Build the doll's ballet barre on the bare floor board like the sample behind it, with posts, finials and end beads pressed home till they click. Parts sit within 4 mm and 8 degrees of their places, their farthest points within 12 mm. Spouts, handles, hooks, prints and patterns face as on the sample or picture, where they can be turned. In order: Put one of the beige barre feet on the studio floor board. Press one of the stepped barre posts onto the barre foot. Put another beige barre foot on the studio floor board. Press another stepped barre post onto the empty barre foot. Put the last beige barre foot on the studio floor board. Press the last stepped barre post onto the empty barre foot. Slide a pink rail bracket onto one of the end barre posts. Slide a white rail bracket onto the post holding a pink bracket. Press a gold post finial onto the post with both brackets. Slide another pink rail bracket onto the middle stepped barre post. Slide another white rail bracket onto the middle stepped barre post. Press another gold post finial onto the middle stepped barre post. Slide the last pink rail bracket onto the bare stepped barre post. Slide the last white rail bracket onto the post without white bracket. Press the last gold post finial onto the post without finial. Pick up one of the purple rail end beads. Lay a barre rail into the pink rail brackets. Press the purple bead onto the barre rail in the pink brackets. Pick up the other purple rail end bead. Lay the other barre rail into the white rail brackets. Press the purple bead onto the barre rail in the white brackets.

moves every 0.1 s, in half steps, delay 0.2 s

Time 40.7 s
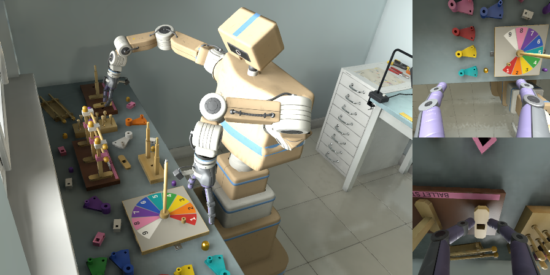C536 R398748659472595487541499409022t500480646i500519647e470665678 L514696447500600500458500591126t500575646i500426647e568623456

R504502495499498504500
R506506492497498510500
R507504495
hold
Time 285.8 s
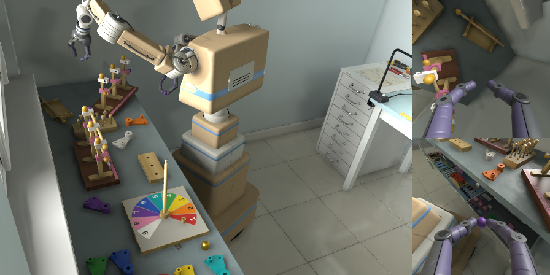C536 R469746694479567428404500529016t500484646i500516646e532704769 L370691663473593524409467526020t500518646i500482647e425632605

Rt500503499i500495498
hold
L501500498500498500500t500501500i500499500
Rt500504499i500494499 L498512490503492500500
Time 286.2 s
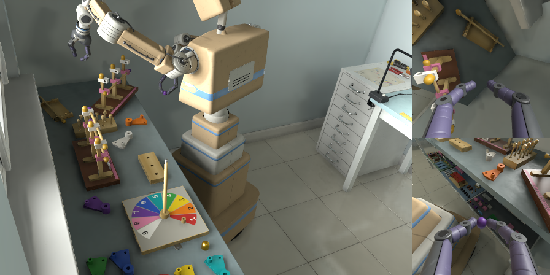C536 R469746694479567429404500529015t500484646i500516646e532704769 L370691663473593524409467526020t500518646i500482647e425632605

Rt500505498i500493498 L492526481504484498500
L484546469508472496500
Rt500503499i500495499 L476564460511462493500
Ri500496499 L471580450513454493500
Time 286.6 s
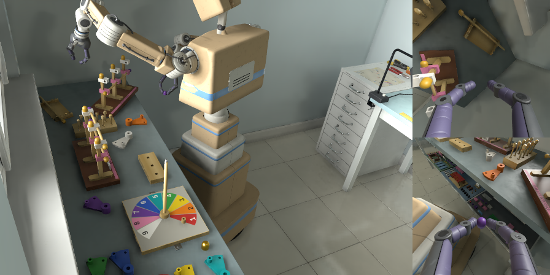C536 R469746694479567429404500529014t500485646i500516646e532704769 L368695660472593524407467517021t500519646i500481647e424634603

Rt500502499i500497499 L467588442516450493500
Ri500497499 L466592441516448493500
Rt500501500i500498499 L466590444516448493500
L465590445518448494500
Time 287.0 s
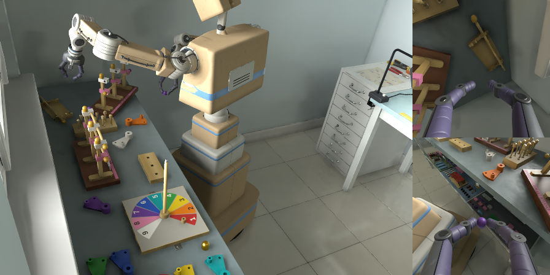C536 R469746694479567429404500529015t500484646i500516647e532704769 L361714649469592524406473481022t500519646i500481647e421646595

Rt500502500i500496499 L464588450518452494500e493560484
Ri500497499 L464582458515458494500e490552500
L469568472511468496500e490540510
Rt500502499i500498499 L476550491506480499500
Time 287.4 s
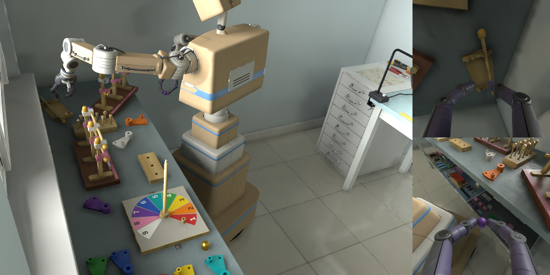C536 R469746694479567429404500529016t500484647i500516646e532704769 L352734638466591523418483445022t500519646i500481647e419658589

L485528503504492501500
L493510505502498501500
hold
Rt500502499i500496499
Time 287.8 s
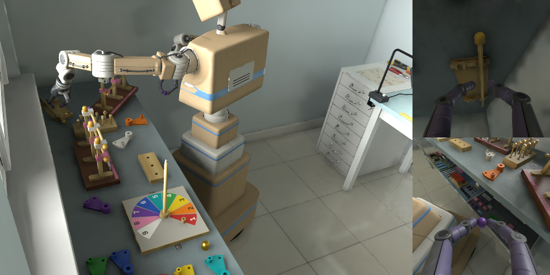C536 R469746694479567429404500529016t500484646i500517646e532704769 L347744636465591523425487435022t500519646i500481647e417664592

Rt500503499i500495499
Rt500504499i500494499
Ri500494498
Rt500503499i500496499
Rt500502499i500497499
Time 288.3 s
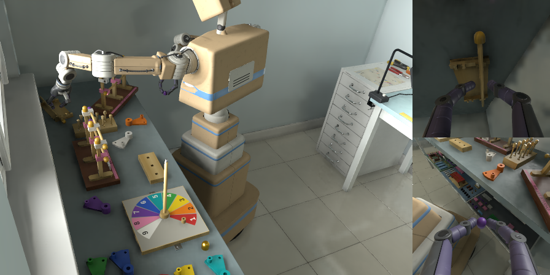C536 R469746694479567429404500529015t500484646i500516647e532704769 L347744636464591522425487435022t500519646i500481647e417665592

Ri500498499 L497504503
Rt500502499 L490514510
Ri500498499 L482524516
Ri500497499 L478530518
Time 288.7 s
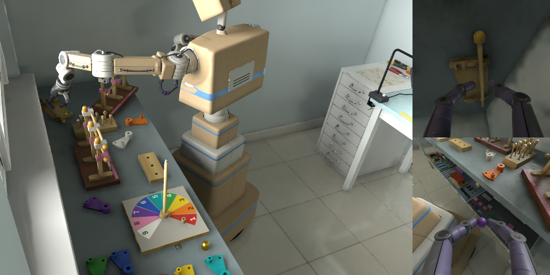C536 R469746694479567429404500529015t500484646i500516647e532704769 L346745636464591522425487435022t500519646i500481647e416665594

Ri500495498 L479530519
Rt500503499i500494498 L483524517t500497500i500503500
Rt500504499 L487516513t500495500i500506500
Rt500505498i500493498 L492510509t500495500
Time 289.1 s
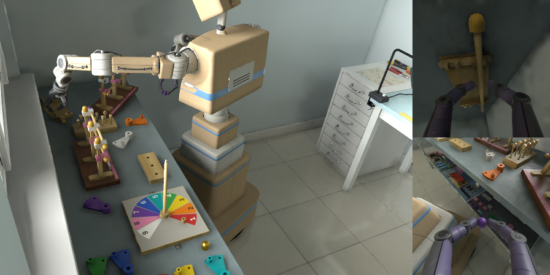C536 R469746694479567429404500529015t500484646i500517646e532704769 L342751640465591522425487435022t500519646i500481647e414668602

L498504506t500495500i500506500
Ri500494498 Lt500495498i500508497
Rt500504499 L503496500t500487494i500520491
Lt500481491i500527485
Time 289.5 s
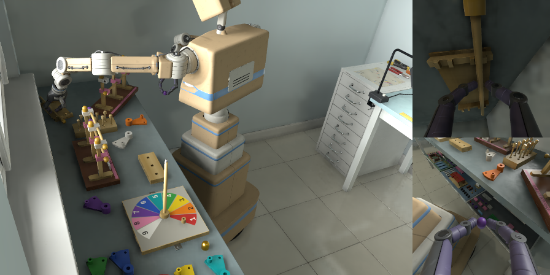C536 R469746694479567429404500529014t500485646i500516646e532704769 L339755642465591522425487435011t500514646i500487647e413671607

Lt500488495i500518492
Lt500486494i500520490
Rt500503499i500495499
Ri500496499 Lt500487494i500519491
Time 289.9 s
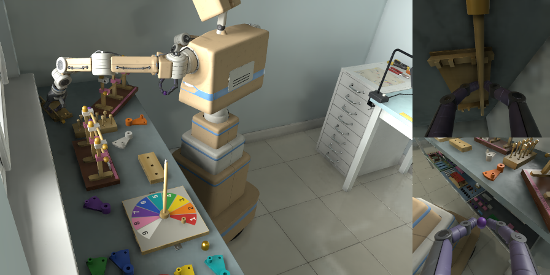C536 R469746694479567429404500529015t500485646i500516646e532704769 L339755642464591522425487435004t500511645i500490646e413671607

Rt500502499i500497499
Ri500497499 L504488501t500488495i500518492
Rt500501499i500498499 L504476501
Ri500497499 L506462499
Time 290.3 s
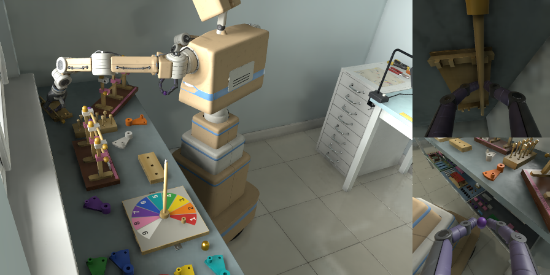C536 R469746694479567429404500529015t500485646i500516646e532704769 L339755642464591522425487435004t500511645i500490646e413671607

Rt500503499i500496498 L507450498500502500500t500489495i500517492
Rt500505499i500492498 L517438495501510498500i500516493
Rt500507498i500489497 L529426496500520497500t500490496i500515493
Rt500508497i500489496 L539424496501528496500
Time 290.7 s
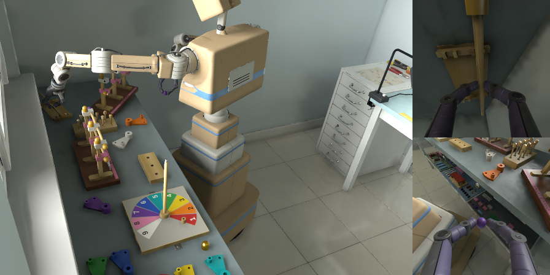C536 R469746694479567428404500529015t500484646i500516646e532704769 L339747642465591523424487436004t500511645i500490646e414667605

Rt500506498i500492497 L542428496501532496500t500491496i500514494
Rt500504499i500494498 L546432494499536494500
Rt500503499i500496499 L546436494499536494500i500513494
Rt500503499i500497499 L545438495501534496500t500491496
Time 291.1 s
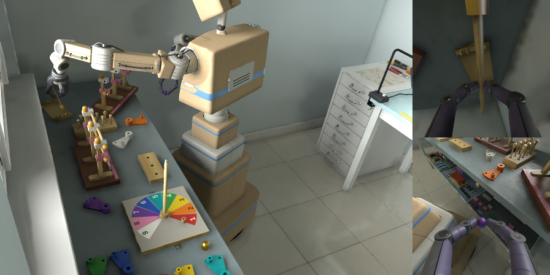C536 R469746694479567428404500529014t500485646i500515646e532704769 L348730641474591531411489456005t500511645i500490646e417658596

Rt500502499i500498499 L544438497502534494500
L537450496501528496500
Ri500498499 L528464497500520497500
Ri500497499 L518478500500512497500
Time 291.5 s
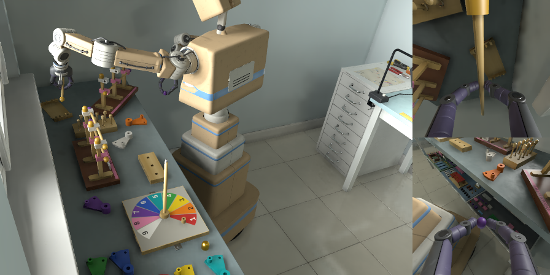C536 R469746694479567428404500529015t500484646i500516646e532704769 L356719640484592536403492476005t500511645i500490646e418653594

Rt500503499i500495499
Rt500504499i500493498
hold
Rt500503499i500496498
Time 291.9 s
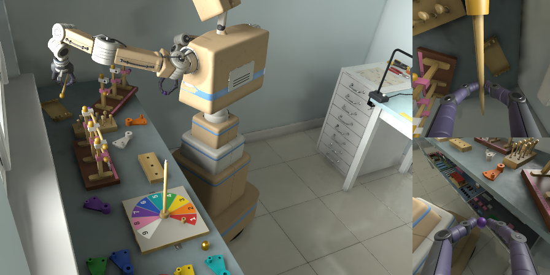C536 R469746694479567429404500529015t500484646i500516646e532704769 L358716640488592537402494483005t500511645i500490646e419651595

Ri500497499 B495502507
Rt500502499 B485505522
B474507536
L508494491 B472508539
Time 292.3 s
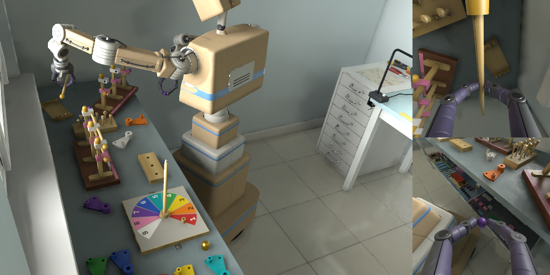C536 R469746692480566428404500527015t500485646i500516646e531704768 L359716636487592537402494482005t500511645i500490646e420651594

Rt500503499i500495499 B479507530
Rt500504499i500494498
hold
Ri500496499
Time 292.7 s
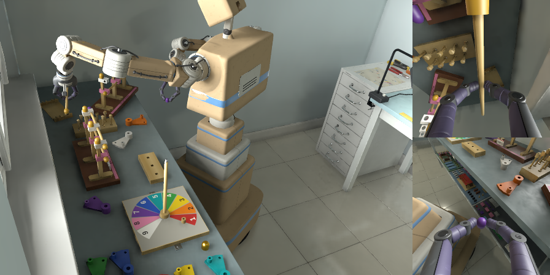C536 R473746675487567427402500518015t500484646i500516646e526704758 L369716609483592536404494472005t500511645i500490646e434651572

Rt500503499i500497499
Rt500502499i500498499
hold
Ri500498499
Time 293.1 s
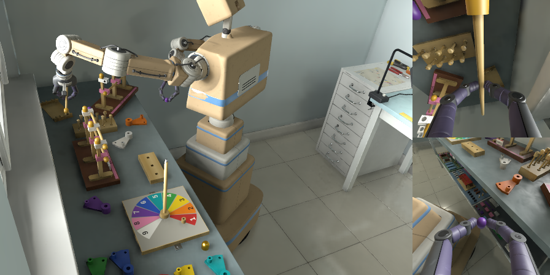C536 R473746676487567427402500518015t500485646i500516647e526704758 L369716610484592536404494472005t500511645i500490646e434651572

Ri500496499
Rt500504499i500493498
Rt500505498i500491497
R502496501500498503500i500492497 L507496501500502500500
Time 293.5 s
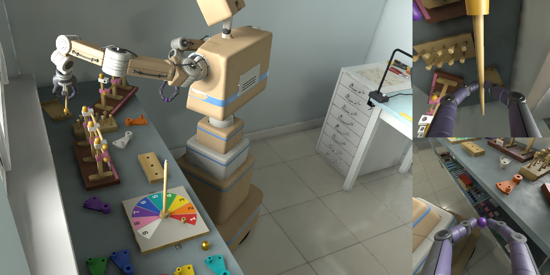C536 R473746677487567427402500518015t500485646i500516646e526704758 L369716610484592536404494472005t500511645i500490646e434651572

R497492507503492513500t500504499i500494498 L517496501500510500500
R490488515504484527500i500495498 L528494500501520498500
R481482523506474543500 L540492499501528496500
R473476530512466559500i500496499 L547492499501534496500
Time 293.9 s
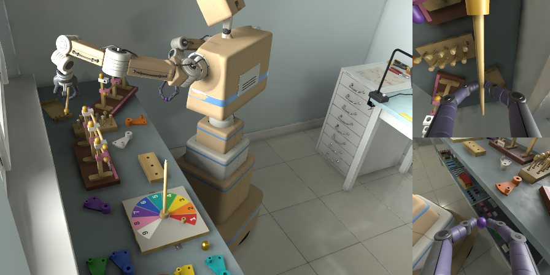C536 R471745678485566427401490512015t500484646i500516646e527703759 L371716610487592537402494479005t500511645i500490646e434651572

R467472538516460572500t500503499 L548494501501536496500i500512495
R462470541520454580500i500497499 L548494501501536496500
R460470542522454580500t500502499i500497499 L548494501501534496500
R459468544528454582500t500501499i500498499 L546494501501534496500
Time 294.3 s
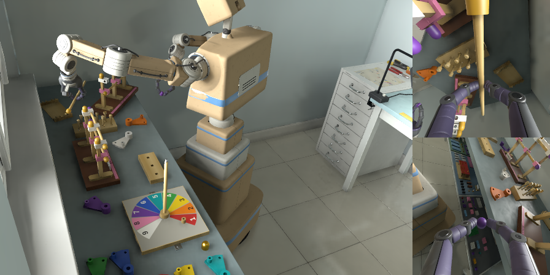C536 R464740686473564428419445481015t500485646i500516646e529698764 L381715610499592539400497505005t500511645i500490646e435649571

R460468542532456581500 L537494499501528496500
R462468544534456579500t500502499i500497499 L528494500503520497500
R462468544536458579500t500505499i500493498e511470522
R462470541539458578500t500508497i500489496e506466518
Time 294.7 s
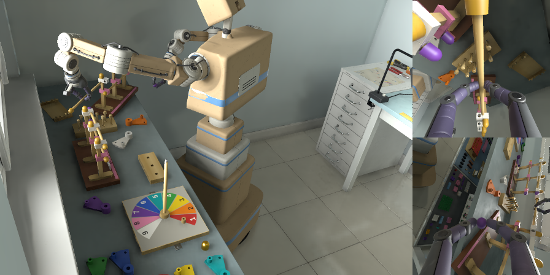C536 R454733695460560431474420446016t500484646i500516646e531693769 L388714610510591540403499525005t500511645i500490646e435648572

R460468542545460578500i500488496
R462468541546462576500t500506498i500491497 L504496501
R462468541550462574500t500505499i500492498
R463470542552464573500t500504499i500493498
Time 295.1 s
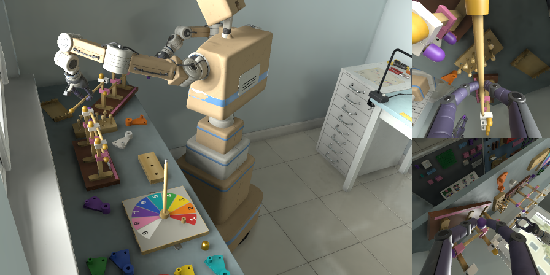C536 R446728703448556435528439426014t500485646i500516646e533687772 L389714610511591540403500526005t500511645i500490646e435648572

R462470544554466573500i500494498
R460468542558466571500t500503499i500495499
R460468542561468570500t500502499i500496499
R462470541563470569500i500497499
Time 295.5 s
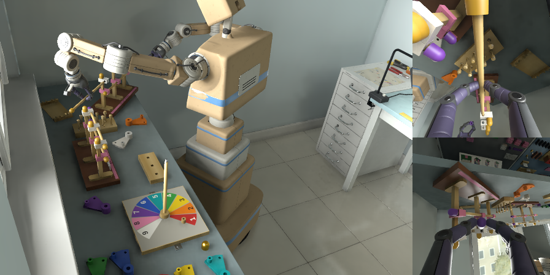C536 R437722713437550441567496426014t500485646i500516646e534682775 L389714610511591540403500526005t500511645i500490646e435648572

R460470542567472567500t500501499i500497499e490474497
R461474535566474561500i500498499e488474493
R466480526560480554500e485484490
R472490519547484544500
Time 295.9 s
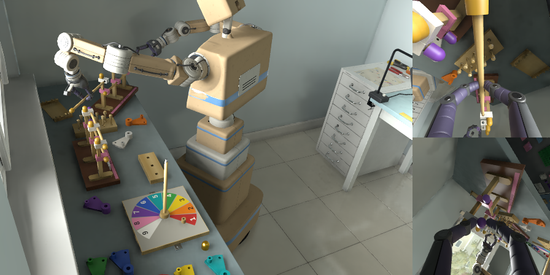C536 R427715722427543447567560456015t500484646i500516647e533677775 L389714610510591540403500526005t500511645i500490646e435648571

R481500505531490528500t500504499i500495498
R491508492519496515500t500505498i500492497
R498506493t500506498i500491497
hold
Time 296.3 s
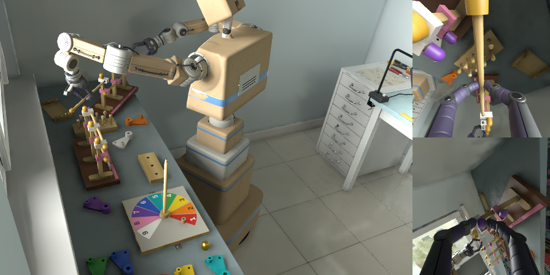C536 R421715724421538452550585485015t500485646i500516646e531675773 L389714610511591540403500526005t500511645i500490646e435648571

R503498500
hold
L503498503
L504500508497502500500
L506498512
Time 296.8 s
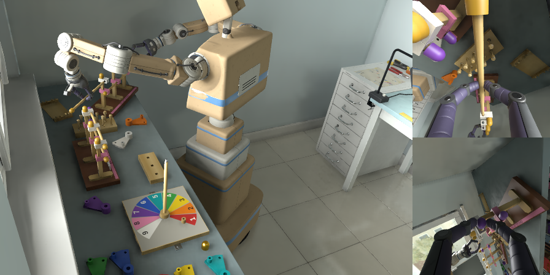C536 R421715724420538453549586487014t500485646i500516646e530675773 L389714610511591540403500526005t500511645i500490646e435648571

L505498509
Ri500493498
hold
Rt500505499
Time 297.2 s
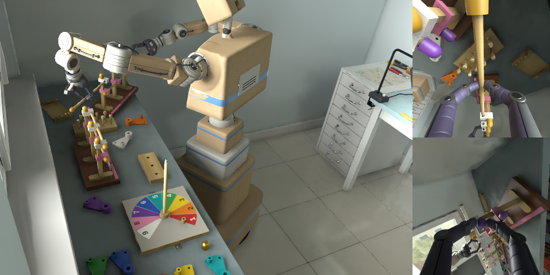C536 R421715724420538453549586487014t500485646i500516646e530675773 L389715611511592539404500527005t500511645i500490646e435648573

Rt500504499 L505496504
Ri500494498 L506496508502500501500
Rt500503499i500495498 L507496513
Rt500502499i500496499 L507496516
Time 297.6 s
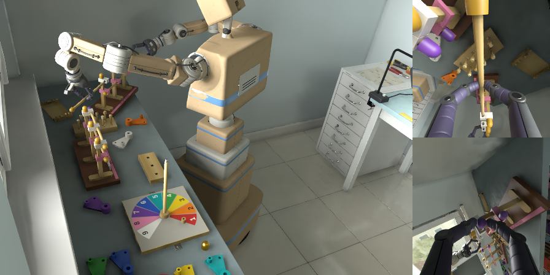C536 R421715724420538453549586487014t500485646i500516646e530675773 L389715612511592539404500527005t500511645i500490646e435648573

Ri500497499 L509496520501500498500
L513496531
L516496544
Rt500503499i500495498 L518496551
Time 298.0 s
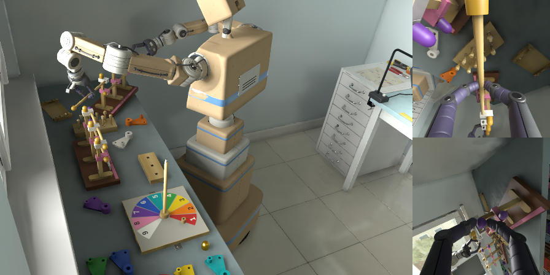C536 R421715724420538453549586487015t500484646i500516646e530675773 L390715616511591540404500527005t500511645i500490646e435648572

L520496555
L520496558
Rt500504499i500494498 L519496556
L518496554
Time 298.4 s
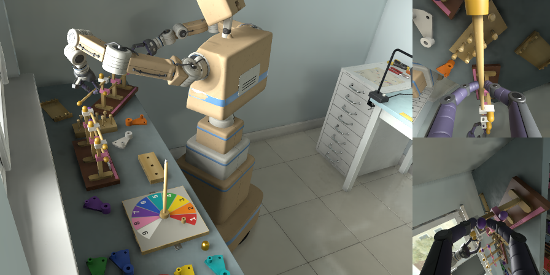C536 R421715724420538453549586487015t500484646i500516646e530675773 L393715627511591539404500527005t500511645i500490646e434649573

Rt500505498 L516496544
L512498533
Rt500504499i500495499 L509498520
L507496511
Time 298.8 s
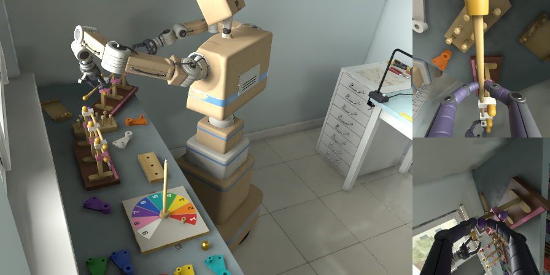C536 R421715724420538453549586487014t500485646i500516646e530675773 L396715637511591539404500527005t500511645i500490646e433649576

Ri500494498
Rt500503499i500495498
Rt500502499i500496499
Ri500497499
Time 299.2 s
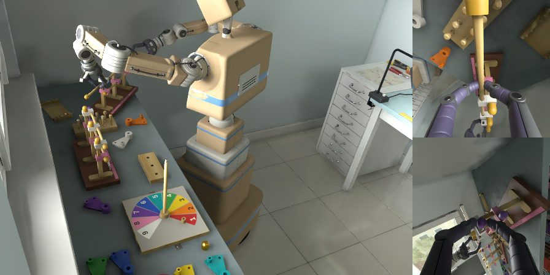C536 R421715724420538453549586487015t500485646i500516646e530675773 L397715639511591540404500527005t500511645i500490646e432649577

Rt500501499i500498499
L503496503
Ri500497499 L505496509
Rt500504499i500494498 L507498516
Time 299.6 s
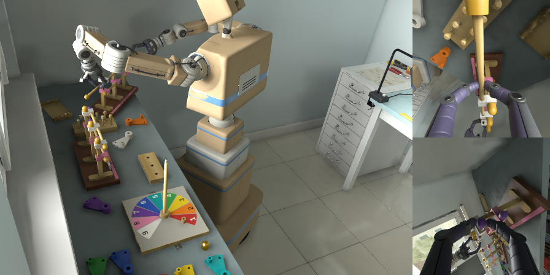C536 R421715724420538453549586487016t500484646i500516646e530675773 L397715639511591540404500527005t500511645i500490646e432649577

Rt500507498i500490497 L511498524
Rt500508497i500489496 L513496529e497492516
Rt500507498i500490497 L512496533
Rt500505498i500493497 L512496530t500494497i500507497
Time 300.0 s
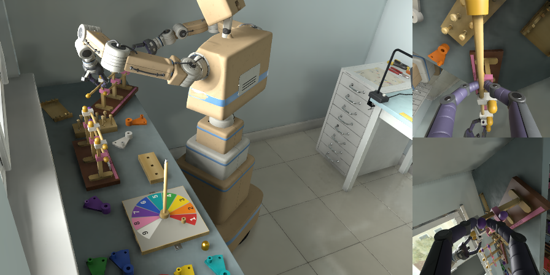C536 R421715724420538453549586487014t500485646i500516646e530675773 L398715643511591540404500527005t500511645i500490646e432649579

Rt500504499i500494498 L508496519t500499499i500502499
R503496500t500503499i500495499 L505496507t500502500i500499500
Lt500504500i500497500
Rt500503499i500496499 Lt500505500i500494500
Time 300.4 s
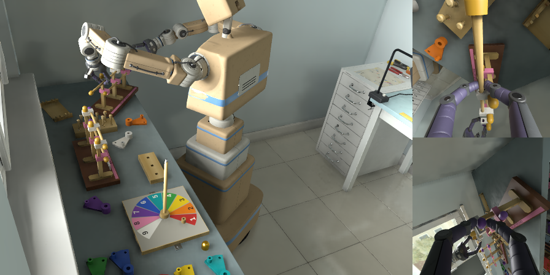C536 R421715724420538453549586487014t500485646i500516646e530675773 L399715648511591540404500527007t500512645i500489646e431648582

Rt500502499i500496499 Lt500506500i500494500
Ri500497499 Lt500504500
Rt500501499i500498499
Rt500501500 L504496498
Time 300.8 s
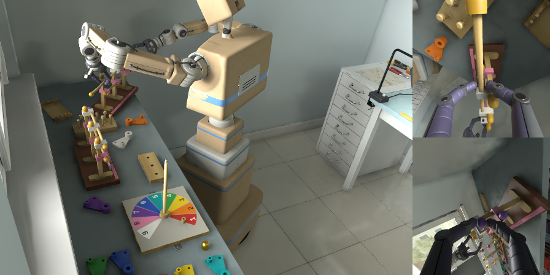C536 R421715724420538453549586487015t500484646i500516647e530675773 L399715649511591540404500527019t500518645i500483646e431648582

Rt500502500i500497499 L503496497
Rt500504499i500494498 L502492491
L496488479
Ri500495499 L492482462
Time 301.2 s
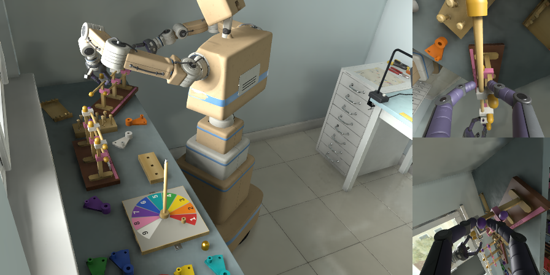C536 R421715724420538453549586487015t500484646i500516646e530675773 L399714648511591540404500527020t500519645i500482646e431648581

Rt500502499i500496499 L487476443
Ri500497499 L484472428t500497500i500504500
L481478422e513482487
Ri500498499 L480486420t500497500i500504500e509486492
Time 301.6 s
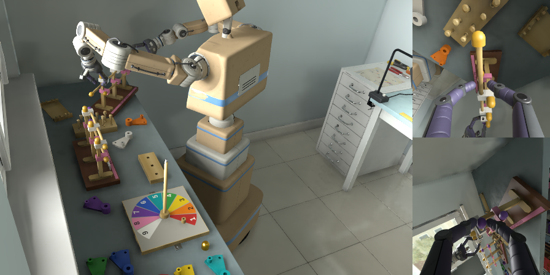C536 R421715724420538453549586487015t500485646i500516647e530675773 L396711638511591540404500527020t500519645i500482646e433647578

L480492417t500497501i500505500e507486498
Ri500496499 L482500424t500497501e504490501
Rt500503499i500494498 L488506441t500496500i500505500e499498504
Rt500504499i500493498 L493510461t500495500i500505500e498500506
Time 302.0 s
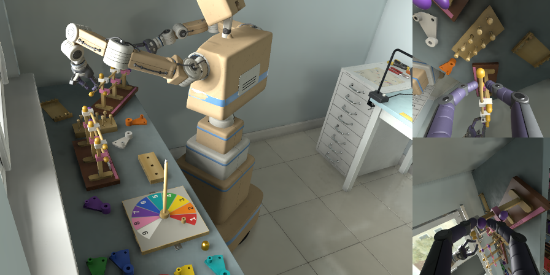C536 R421715724420538453549586487016t500485646i500517646e530675773 L391709621511591540404500527011t500515646i500487646e435644574

L498508480t500495500i500505500e497502507
Ri500495498 Lt500495500i500505500
Rt500503499i500496499 Lt500495500i500504500
Ri500497499 Lt500495498i500507497
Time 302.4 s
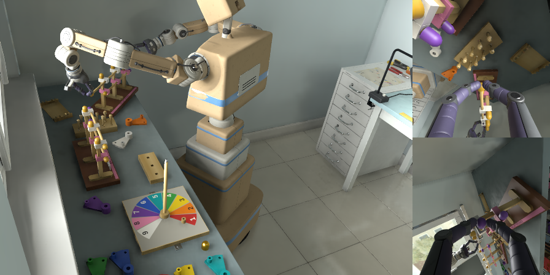C536 R421715724420538453549586487015t500485646i500516646e530675773 L389711614511591540404500527000t500509646i500492647e436644574

Rt500502499i500498499 L506500502t500483491i500525486
R505498497 L506512505t500482490i500527484
R507498495 L507518511t500489495i500517492
R505496497i500495499 L509512520t500497499i500506498
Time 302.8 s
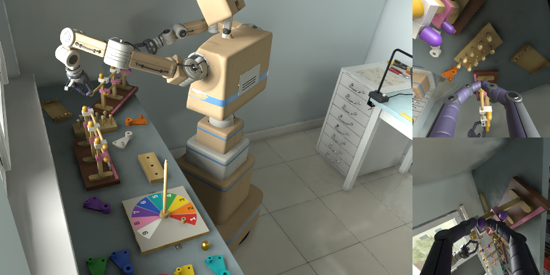C536 R421715724420538453549586487015t500485646i500517646e530675773 L389711614511591540404500527000t500506645i500495646e436644574

Rt500505499i500492498 L513504534t500499499i500503498
Rt500506498i500490497 L516498547i500503498
Rt500505498i500492497 L519496556
Rt500504499i500494498 L520494560
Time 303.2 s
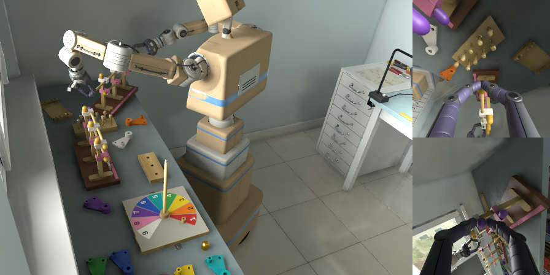C536 R421715723420538453549586487015t500485646i500516646e530675773 L391714619511591540404500527000t500507646i500494646e435646572

R503498500t500503499i500496499 L522496559t500498499
Rt500502499i500497499 L520496552
Rt500502499 L516496544
Ri500498499 L514496537
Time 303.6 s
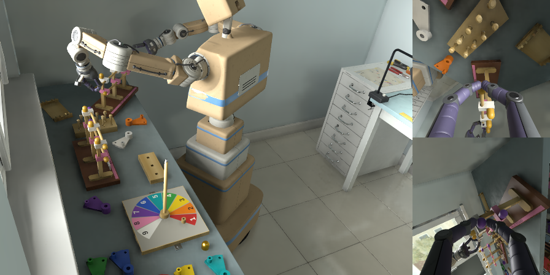C536 R421715723420538453549586487015t500484646i500516646e530675773 L394714632511591539404500527000t500507645i500494646e434646575

L512496533
L512496536
Rt500503499i500496499 L514496537
R503496500499500502500t500504499i500494498 L512496530
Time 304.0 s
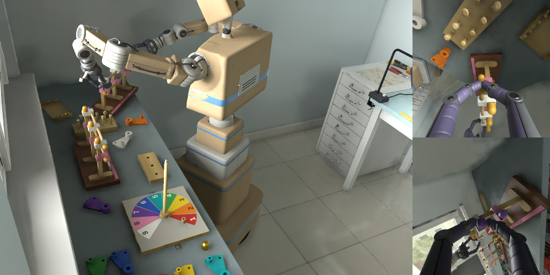C536 R421715723420538453549586487016t500484646i500517646e530675773 L397714641511591540404500527000t500508645i500494646e433646578

L509496520
L507496511
Rt500503499i500495499
R504498501t500502499i500496499
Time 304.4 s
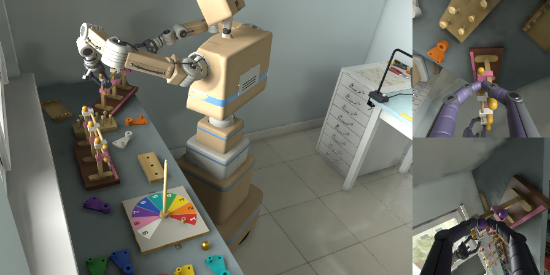C536 R421715723420537452548587486015t500485646i500516646e530676773 L398714646511591540404500527000t500508645i500494646e432646580

Ri500497499 Lt500498499
hold
Rt500501499i500498499
R501496496t500502500i500496499 L505498504
R500496490503502500500t500503499i500495498 L506498508
